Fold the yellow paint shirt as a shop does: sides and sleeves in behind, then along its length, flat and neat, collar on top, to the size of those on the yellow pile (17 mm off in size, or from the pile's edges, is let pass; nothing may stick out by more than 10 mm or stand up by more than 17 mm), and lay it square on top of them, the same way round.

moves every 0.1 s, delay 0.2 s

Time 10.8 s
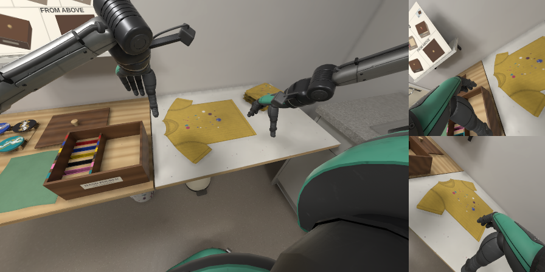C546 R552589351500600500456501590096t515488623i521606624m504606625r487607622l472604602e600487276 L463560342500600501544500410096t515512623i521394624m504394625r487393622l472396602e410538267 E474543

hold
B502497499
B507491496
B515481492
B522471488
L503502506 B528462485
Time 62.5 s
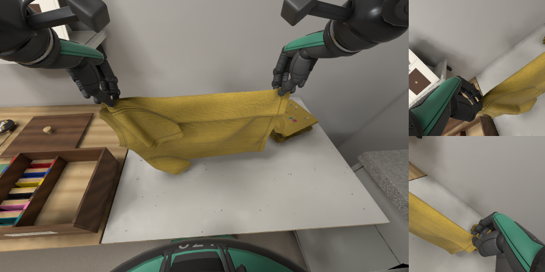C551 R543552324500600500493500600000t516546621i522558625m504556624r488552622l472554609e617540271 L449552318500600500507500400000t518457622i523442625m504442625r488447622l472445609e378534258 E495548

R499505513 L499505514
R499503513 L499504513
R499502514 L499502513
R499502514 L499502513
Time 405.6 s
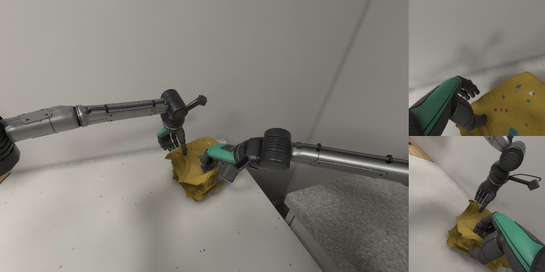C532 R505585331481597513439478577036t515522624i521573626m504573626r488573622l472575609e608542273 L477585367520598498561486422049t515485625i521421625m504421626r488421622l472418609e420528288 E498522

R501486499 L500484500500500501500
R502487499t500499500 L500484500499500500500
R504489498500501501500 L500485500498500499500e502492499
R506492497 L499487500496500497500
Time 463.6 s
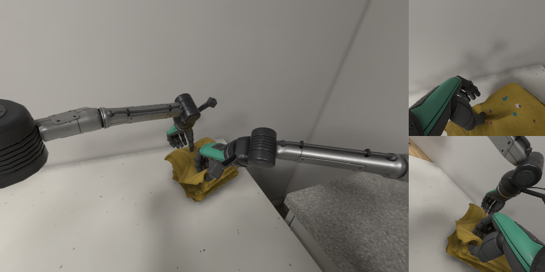C532 R500587333484598509439483577024t515527625i521566625m504566625r487567622l472569609e602540278 L483588374517598506562494422039t515481624i521427625m504427625r487426622l472424610e429530291 E498522

R501500498494500496500t500498500i500502500m500502500r500502500l500502500 Lt500499500
R501500498496500497500t500494500i500506500m500506500r500506500l500506500
R502501497497500497500t500498500i500501500m500502500r500502500l500502500
R502501498498500497500t500494500i500506500m500506500r500506500l500506500 Lt500499500
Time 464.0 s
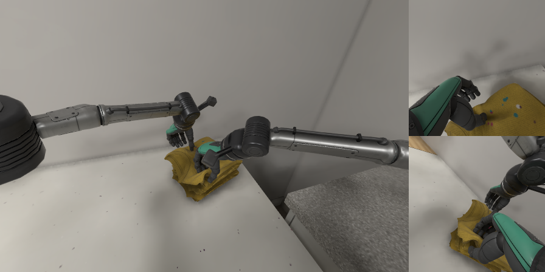C532 R501587332490600501438493578033t515523625i521571625m504571625r487571622l472573609e600536280 L483587373517598506562494422040t515482624i521427625m504427625r487426622l472424609e429528291 E498522

R502500498498500498500 Lt500498500
hold
Lt499498500
hold
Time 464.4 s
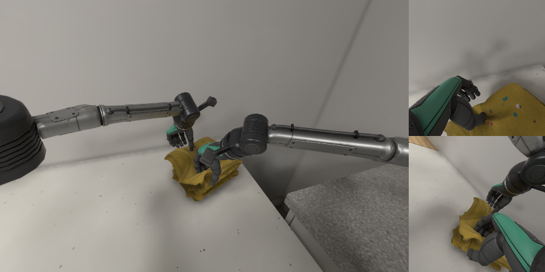C532 R501588331493600498438497578044t515517625i521577625m504577625r487577622l472579609e599536280 L483587373517598506562494422038t515480624i521427625m504427625r487426622l472424609e429528291 E498522

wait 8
R500494500t500497500i500502500m500503500r500503500l500503500 L500494500t500505501i500495500m500495500r500495500l500495500
R500489500499501500500 L500488500t500507501i500494500m500494500r500494500l500494500
R500484500m500502500r500502500 L500484500501499501500
R499484499 L500483499t500503499
R501483499501500500500 L500484499499500499500t500500499
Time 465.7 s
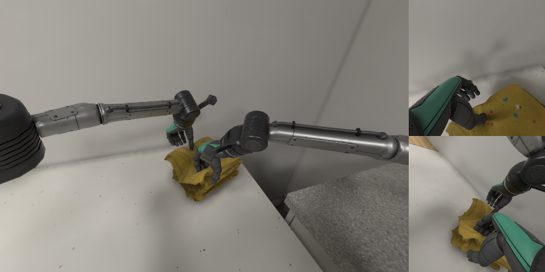C532 R502585331493600498439498579049t514515625i521579625m504579625r487580622l472582610e599535280 L483584373517598506562495422048t515485625i521422625m504422625r487421622l472419610e429527290 E498522

R503483498502500501500 L499485499497501498500
R507484496503500502500 L498486500495500497500
R510486493503500503500 L497485499495500497500
R513489493503500503500 L496486497494500496500
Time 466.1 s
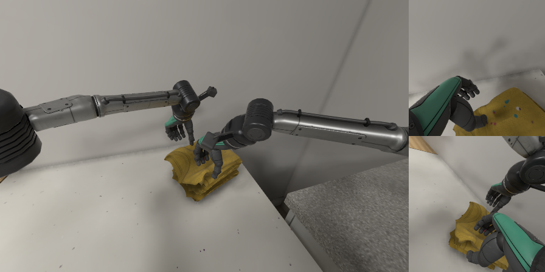C532 R502578331492600499439496579049t514515625i521579625m504580625r487580622l472582609e601533279 L483578373518598504562492422050t515485624i521421625m504421625r487420622l472419610e429525290 E498522

R514492493503500503500 L494487496494500496500
R515494494503500503500 L492488495493500496500
R516495495503500502500 L492489494494501496500
R518495495503500502500 L491491494494501496500
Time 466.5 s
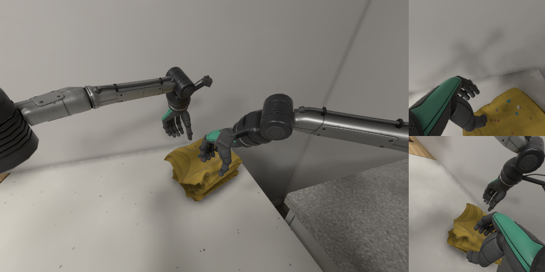C532 R508574328487599505439489579049t515515625i521579625m504580625r487580622l472582609e607533273 L481572371524597495561481423050t515485624i521421625m504421625r487420622l472419610e427524290 E498522

R519496495503500502500 L491493494494500496500
R520497496503500502500e517500478 L491495494495500497500
R521497497502500502500 L491497493495500497500
R521497497502500502500 L492498493496500498500
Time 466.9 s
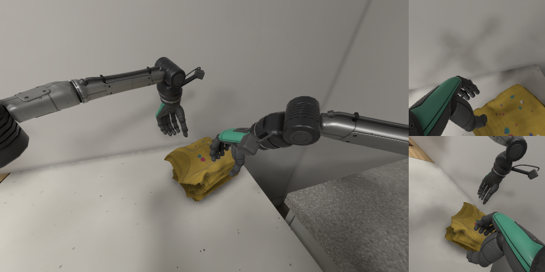C532 R516572327484598509440483578049t514515625i521579625m504580625r487580622l472582609e614534265 L477569369529595487559472425050t515485624i521421625m504421625r487420622l472418610e424524289 E498522

R520498497502500502500 L493499495497500498500
R519499498502500502500 L496499497498500499500
R518499498502500502500
R517499498502500501500
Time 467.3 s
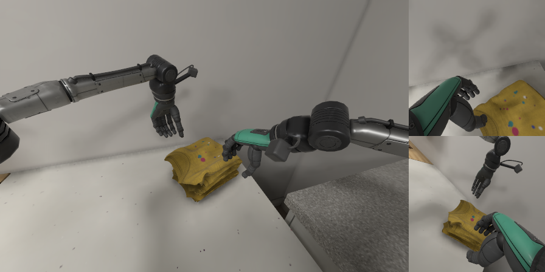C532 R523572326482598512440479577049t514515625i521579625m504580625r487580622l472582609e619536256 L475569367532593483559467426050t515485624i521421625m504421625r487420622l472418610e422524288 E498522

R514499498502500501500 L500500500
R508500499
R503500500
hold
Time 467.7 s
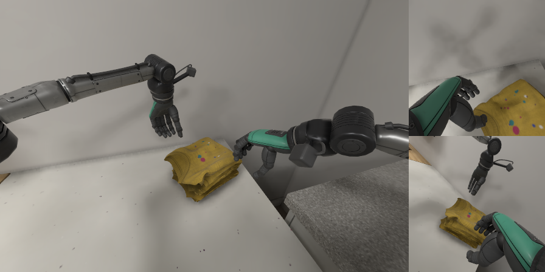C532 R529571325480597515441476577049t514515625i521579625m504580625r487580622l472582609e622537250 L475569366532593482559466426050t515485624i521421625m504421625r487420622l472418610e422524288 E498522

hold
R502499501t501498500i500503500m500502500r500502500l500502500 L502500499502503500500t500503500i500497500m500497500r500497500l500497500
R504497503t501492500i500508500m500507500r500508500l500507500 L504500497504506500500t500505500i500495500m500495500r500495500l501496500
R505496504t500490500i500510500m500509500r500509500l500508499 L505500496506509500500l500496500e488498495
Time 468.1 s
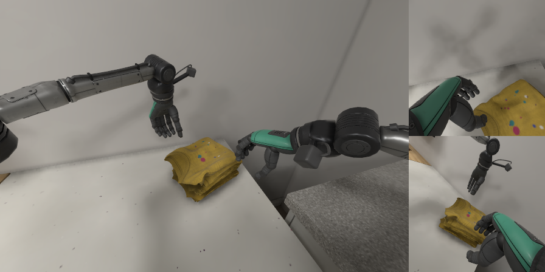C532 R529571325480597515441476577050t515514625i521579625m504580625r487580622l472582609e622537249 L475569366532593483558466426050t515485624i521421625m504421625r487420622l472418610e421524288 E498522

R505496504 L506500495507510500500e488496495
R506496504l501502499 L507500495508511500500
R507495505r500501500l500503499 L508499495508511500500
R507495506499499499500 L508500495509512500500
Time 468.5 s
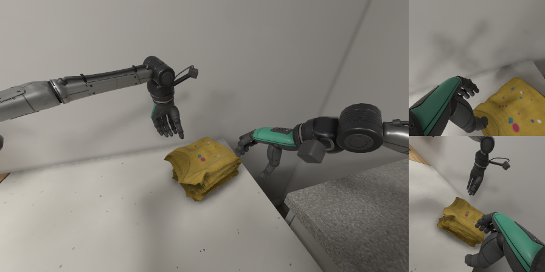C532 R531570327480597514441476577069t515505625i521589625m504588625r487589622l473588610e622536249 L477569365529595487548473417059t515490624i521416625m504416625r487416622l472413610e416523286 E498522

R507495506 L508500495510513500500
R508495506 L509501494510515500500
R509495507 L509501493510515500500
R509495507 L509501493511516500500
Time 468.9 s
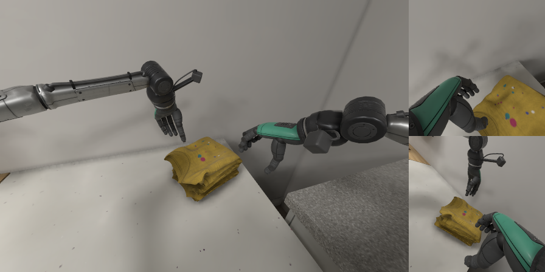C532 R534568329480597513440477576070t515504625i521589625m504589625r487589622l473590609e622536249 L480569363527596495533486407059t515490624i521416625m504416625r487416622l472413610e411524284 E498522

R509494507 L510501493511516500500
R509494507 L510501493512517500500
R510494508 L510500493512517500500e488503493
R510494508 L510500493512517500500
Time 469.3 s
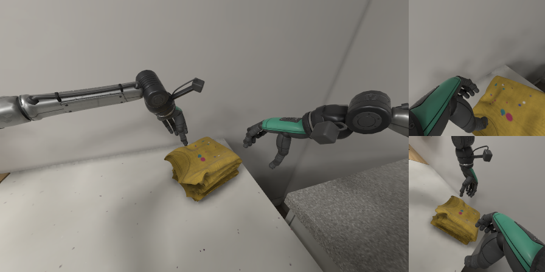C532 R539566332480597513440477576070t515504625i521589625m504589625r487589622l473590609e623536249 L484570361526596505508503400059t515490624i521416625m504416625r487416622l472413610e405526281 E498522

R510494507 L510501493512517500500
R509494507499500499500 L510502493512517499500
R509494508 L510501493512517499500
R509494508 L510501493512517500500
